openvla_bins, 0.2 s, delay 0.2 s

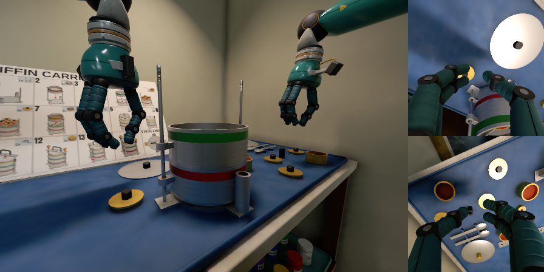R 258 -45 409, -10 99 13, -95 -6 -31, 22, tips 0 -20 146, 12 19 147, -12 19 147. L -153 3 269, 0 99 16, 40 -15 90, 20, tips 0 19 146, 12 -18 147, -12 -19 146. Base. Head -22 9. Camera 152, 0 -99 -16

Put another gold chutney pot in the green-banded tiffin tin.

152 136 132 130 141 131 45 128 128 128 128 128 128 128 128 128 128 128 128 128 128 128 42 128 128 128 128 128 128 128 128 128 128 128 128 128 128
